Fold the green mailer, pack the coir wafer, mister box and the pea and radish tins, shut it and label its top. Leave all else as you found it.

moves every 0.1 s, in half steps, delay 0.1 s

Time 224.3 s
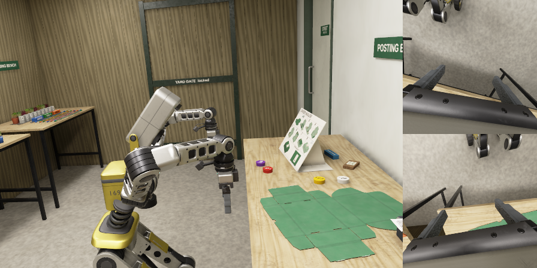C515 R510633507500600500500500600110e451577466 L504640678500600500500500600110e436592700

hold
R500498500 L500498500
R500490500e500490500 L500490500e500490500
R500478500e500478500 L500480500e500478500
R500468500e500468500 L500470500e500468500
R500462500e500462500 L500462500e500462500
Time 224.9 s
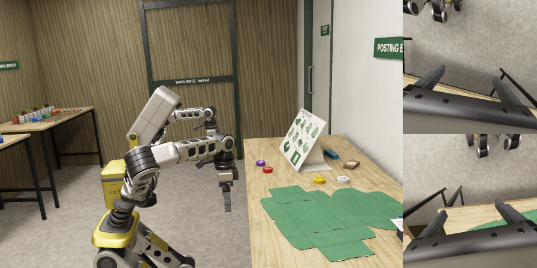C515 R510630507500600500500500600110e451572466 L504637678500600500500500600110e436588700

R500454500e499456502 L500452500e500456500
R500446500e499454502 L500446500e500452497
R500450500e499456502 L500450500e500454497
R500458500e500460500 L500458500e500458500
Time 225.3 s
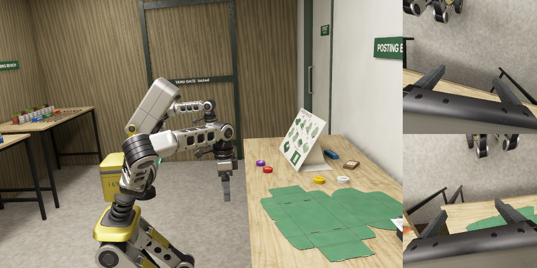C515 R510619507500600500500500600110e451563466 L504626678500600500500500600110e436578699

R500462500e500460500 L500460500e500460500
R500462500e500460500 L500462500e500462500
R500464500e500460500 L500464500e500462500
R500460500e500460500 L500462500e500460500
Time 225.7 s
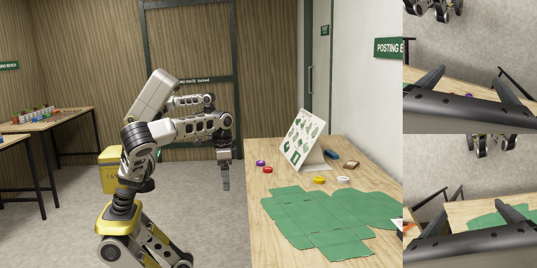C515 R510611507500600500500500600110e451554466 L504618678500600500500500600110e436570699

R500460500e501460498 L500460500e500460500
R500458500e500458500 L500458500e500458500
R500460500e500458500 L500460500e500460500
R500458500e500460500 L500460500e500460500
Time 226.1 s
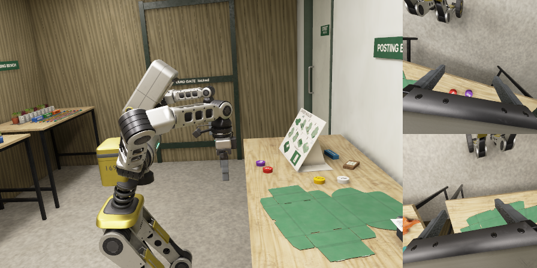C515 R510602507500600500500500600110e451545466 L504609678500600500500500600110e436561699

R500462500e501460498 L500460500e500462500
R500462500e500460500 L500460500e500460500
R500460500e500460500 L500460500e500460500
R500458500e500460500 L500460500e500460500
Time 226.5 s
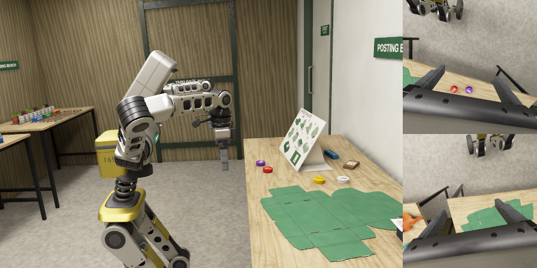C515 R510593507500600500500500600110e451537466 L504600678500600500500500600110e436552699

R500460500e500460500 L500460500e500460500
R500462500e500460500 L500460500e500460500
R500462500e500460500 L500462500e500460500
R500460500e500460500 L500460500e500460500
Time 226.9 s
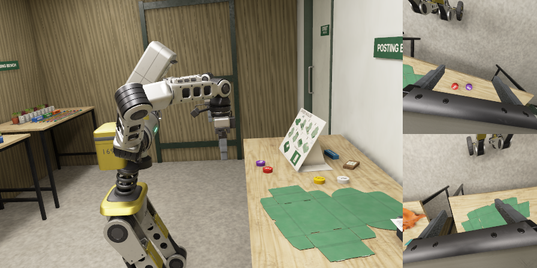C515 R510584507500600500500500600110e451528466 L504591678500600500500500600110e436543699

R500460500e500460500 L500460500e500460500
R500464500e501460498 L500464500e500462500
R500474500e503464497 L500474500e500466503
R500484500e501476498 L500484500e500478503
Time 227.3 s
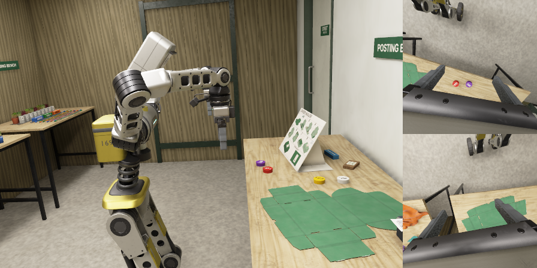C515 R510576507500600500500500600110e451520466 L504583678500600500500500600110e436535700

hold
hold
hold
hold
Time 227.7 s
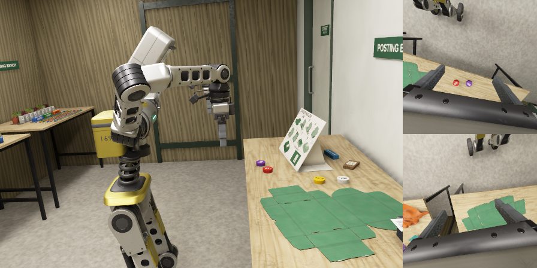C515 R510575507500600500500500600110e451519466 L504582678500600500500500600110e436534700

hold
B501500501
B506500508
B515500521
L502502501 B525501536
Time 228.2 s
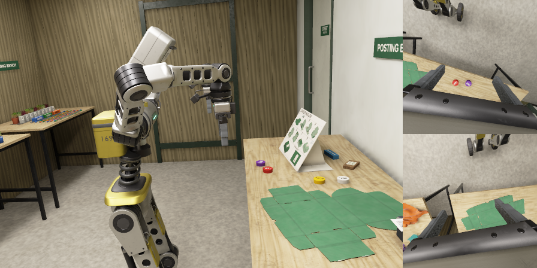C515 R514575509500600500497500600110e457519467 L503582680500600500498500600110e435534700

R506502502 L503502503 B534502549
R505500504 B541502559
L500500503 B546502567
R502500501 B550503572
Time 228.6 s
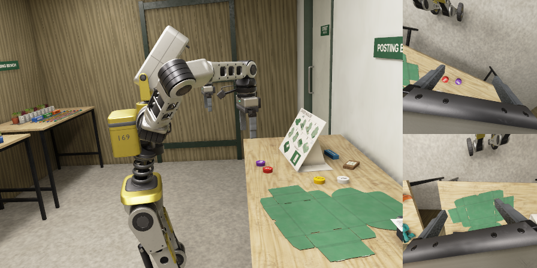C515 R542575528500600500481500598110e491518477 L502582694500600500481500598110e430535703

B551504574
L499502502 B551504573
B548503569
B543503563
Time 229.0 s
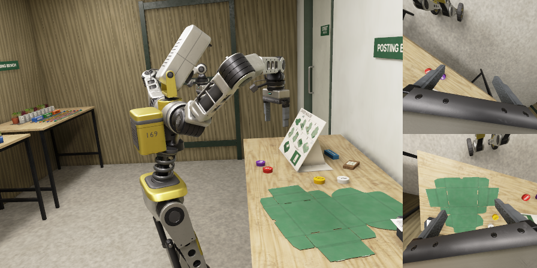C515 R571575559500600500460500592110e533518498 L496582713500600500460500592110e424535705

B537502554
L500498500 B529501543
B520501529
R498500496 L500498497 B510500515
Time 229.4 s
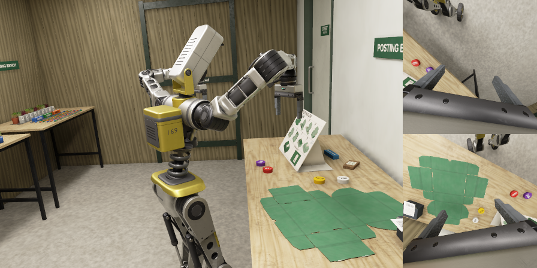C515 R585575581500600500448500585110e556518515 L490582723500600500448500585110e420535706

R497498495 L500498497
hold
hold
hold
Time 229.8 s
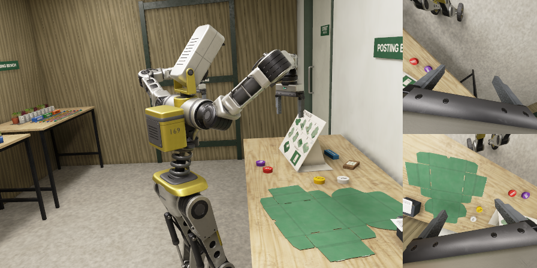C515 R585575581500600500447500585110e557519515 L490582723500600500447500585110e420534706

hold
B500500497
B500500489
B501500477
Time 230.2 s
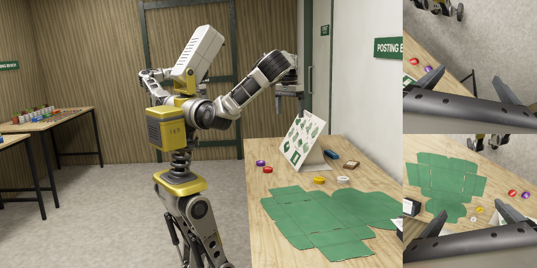C515 R585575580500600500448500586110e556518514 L491582723500600500448500586110e422534706

R501500498 L503500500 B502500466
B503500455
R500500497 B503500446
B503500438
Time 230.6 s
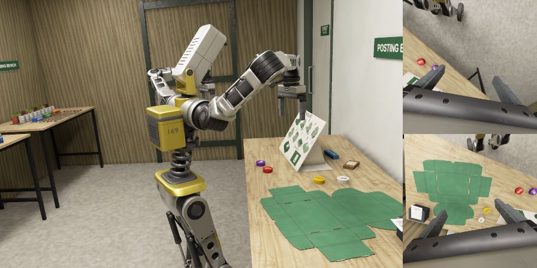C515 R584575565500600500460500592110e546519504 L509582719500600500460500592110e438534712

L501500498 B503500432
B503500426
B504499423
B504499421
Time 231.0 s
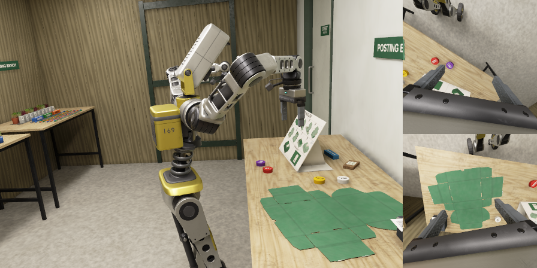C515 R577575542500600500481500598110e526519490 L537582708500600500481500598110e466534716

B504500421
R498500499 B503500423
B503500427
R500500500 B503500432
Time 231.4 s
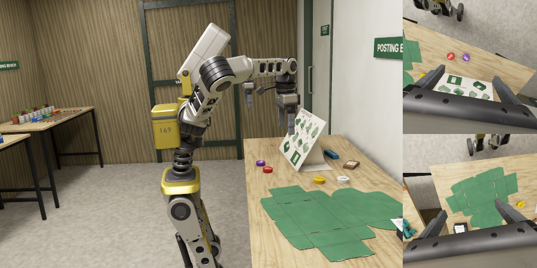C515 R564575519500600500504500600110e503519480 L564582690500600500504500600110e497534714

B503500439
B503500447
B502500456
L499500502 B501500467
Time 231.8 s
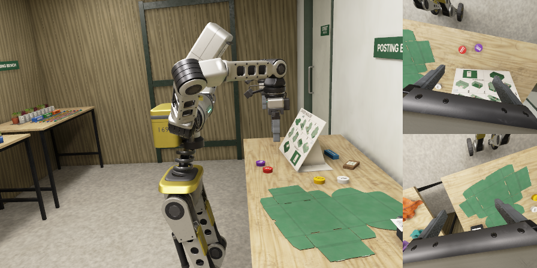C515 R552575505500600500520500598110e485519477 L580582674500600500520500598110e517534709

R502500501 B501500478
B501500489
L500500503
R502500501
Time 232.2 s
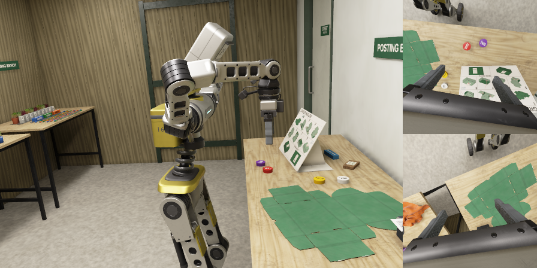C515 R549575502500600500524500597110e481519477 L584582669500600500524500597110e523534707

hold
hold
hold
R501524498528524498500 L488540490481494505500
R504544498554548495500 L474578478461490509500
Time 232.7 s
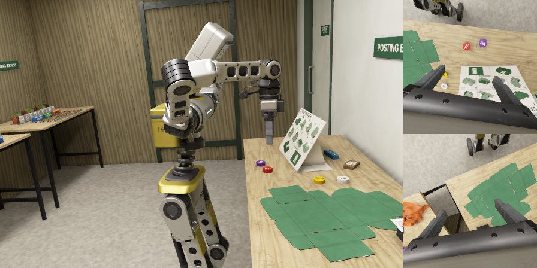C515 R549575502500600502526498597110e480521475 L583583669500600499524501597110e522538709

R507546498556550495500 L477580462460494511500
R507534501547542497500 L485562453468498510500e511618515
R507530501541538501500 L486554452472498508500e517634501
R509532502548542501500 L487558432469500508500e512614495
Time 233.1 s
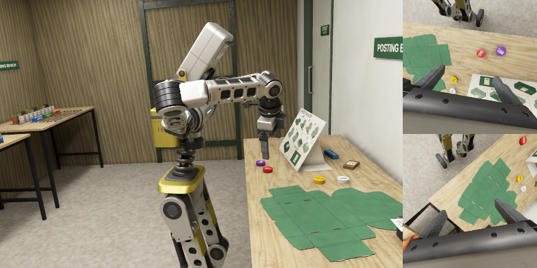C515 R550584502511592538556463574110e473536466 L579598661493596471518530594110e523567714

R510534503557552504500 L489560402465502507500e518584484
R514536502565558507500 L488554378465504507500
R519536503568556510500 L490544369468506504500
R523532501569556511500 L497534367476504501500
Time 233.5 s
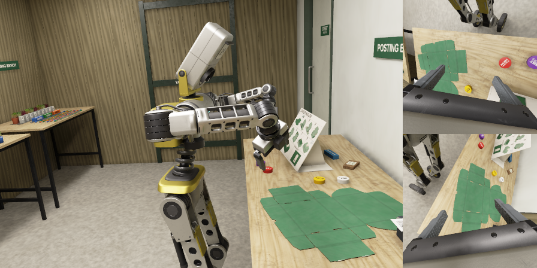C515 R553592502529569567578442526110e464556461 L576610639486585449517553583110e529586708

R523528498569554514500 L500526367484502497500
R524526497570552517500 L504526368492498491500
R527526496570550517500 L510532370499492489500
R528524495571550518500 L520550383512482486500
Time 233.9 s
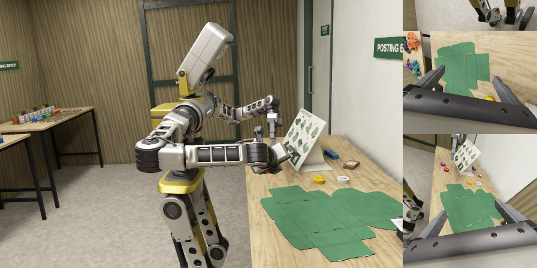C515 R558598502553534577581454464110e456574463 L575617611489580441520560578110e541601693

R531522492573548519500 L531570401524474484500
R532522490573544522500 L536584413536466486500
R535522490574542523500e485568527 L538590420546460492500
R539524488574542523500e490570531 L525566417552460494500
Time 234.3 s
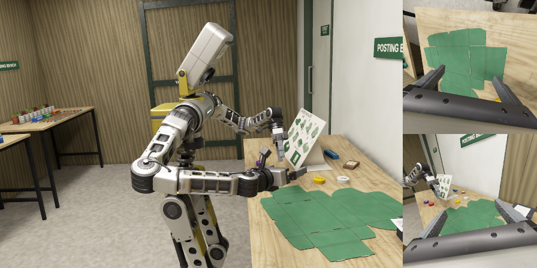C515 R565603500576504565565497424110e452590468 L581632589507590458508541591110e553610670

R539526488576540525500 L506530409552462494500
R540528489576538527500 L498504428538472492500
R542530491575536529500 L497498463521486494500
R542530496574532533500 L501500493
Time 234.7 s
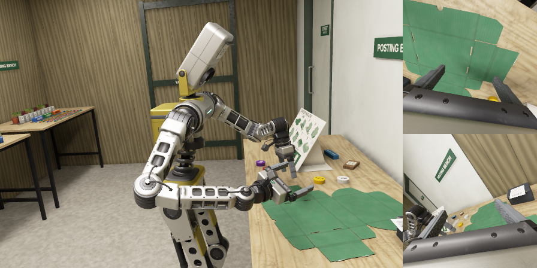C515 R574609497592490537536553424110e452605477 L582638572518598491487511599110e561608643

R544534500574530536500
R543538499573530540500 Le505494504
R540542502571530544500
R534544503567530548500 L500500500
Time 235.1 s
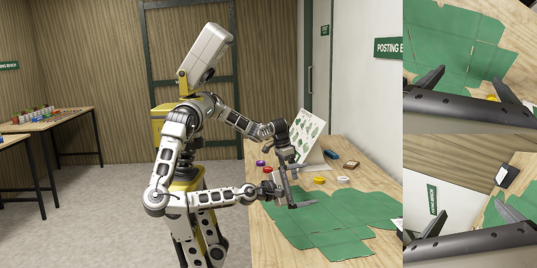C515 R583616497599503512502592461110e458615483 L582638572518598493487510599110e561607643

R529546503566530552500e551536527
R521546497564532554500e556536529
R515546492563536553500e562530529
R510544485561540551500e568524528
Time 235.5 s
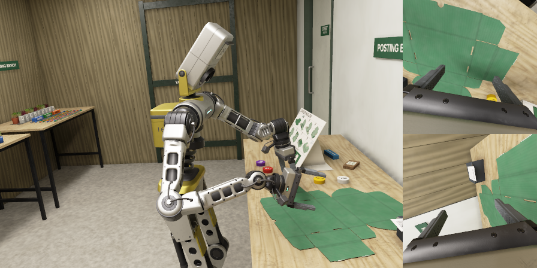C515 R589626498593537499464592514110e470623488 L582638572518598493487510599110e561607643

R506540484561544549500
R505534488562548544500
R505530494562550541500
R506526505560550540500
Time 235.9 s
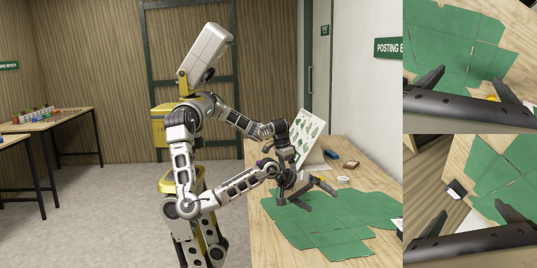C515 R590633495574567496451558566110e486626495 L582638572518598493487510599110e561607643

R507522514560550540500
R507516526560548540500
R506510539557546538500
R504504532541534529500
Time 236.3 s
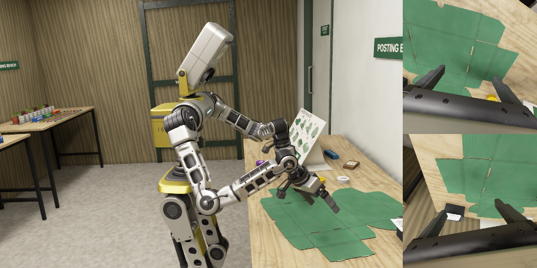C515 R592638499552585509472508596110e502625503 L582638572518598493487510599110e561607643

R501502517521516515500
R500502506506506505500
hold
hold
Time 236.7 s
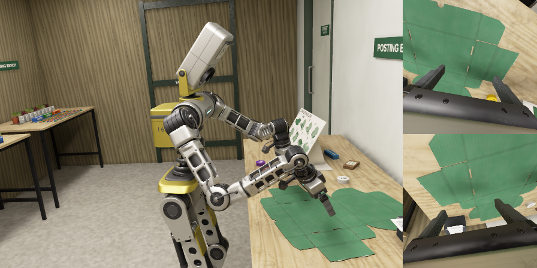C515 R593638503545588516484491598110e506625505 L582638572518598493487510599110e561607643

hold
R533526486497500495473 L528526526502498494473
R567552473493502489460 L556552555505498488460
R583564470490504487460 L568566568506500487462
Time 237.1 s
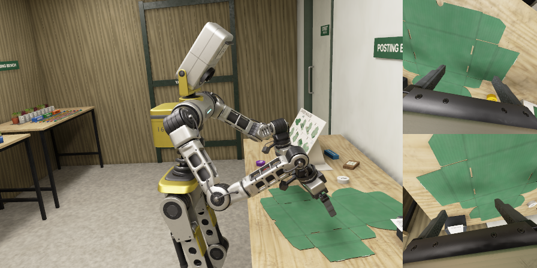C515 R597642501547587514484493598087e508624505 L586642575521598494486509599077e560608649

R583560470489504485460 L565564565506500487460
R581560469489502485465 L564562564506498484473
R581560469492502485466 L565562565506498484470
R577558471492504485500 L562558563504500485500
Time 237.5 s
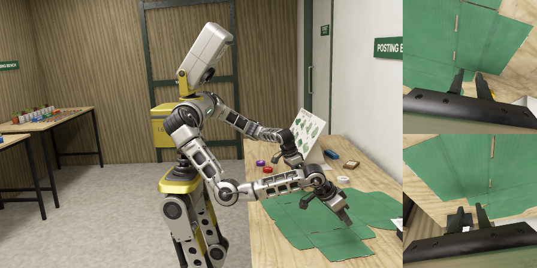C515 R615655494555583507486501599013e516619507 L601656589531595498486506599013e557609659

R573554472490504487500 L558554559506500487500
R549544481492502491500 L539544541503500490500
R519532493 L516532516
R503526500 L500524500e500502497
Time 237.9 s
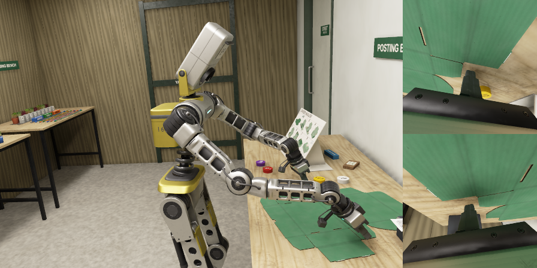C515 R627665489561579502488507599000e525612510 L611666600539592501487505599000e555611662

R500524500 L498522496
R500516500 L498516499
hold
hold
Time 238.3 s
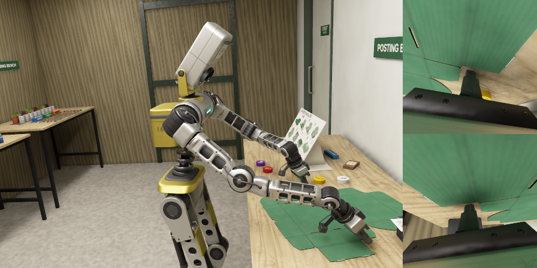C515 R627668489562578501488508599000e525611510 L611669599540592501487505599000e555611662

R492508506 L495508491
R481504510 L487506484
R457504511502504501500 L476504485499504502500
R435504506502510501500 L468504491499510502500
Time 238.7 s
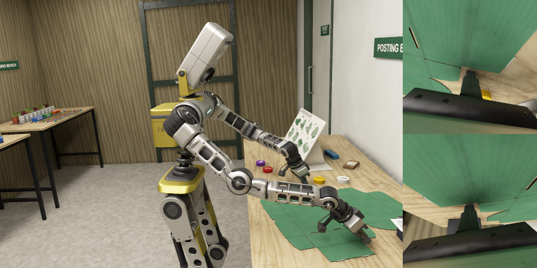C515 R625668491562578501488508599000e520617510 L610669598540592501487504599000e555611662

R425504502500512503500 L466504500500512503500
R428504502500512503500 L468504504500512503500
R428504502502512501500 L469504506499512502500
R426504501502512501500e430538512 L469504503499512502500
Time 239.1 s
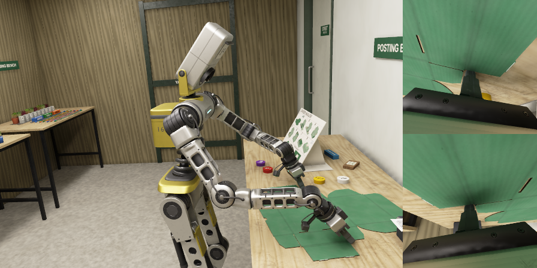C515 R610668491562578496497508600000e504628510 L604669598540592498495505600000e553612666

R426504498499512502500 L469504503500512503500
R428504499499512502500 L469504500500512503500
R428504499502512501500 L469504500500512503500
R426504498502512501500 L467504499500512503500
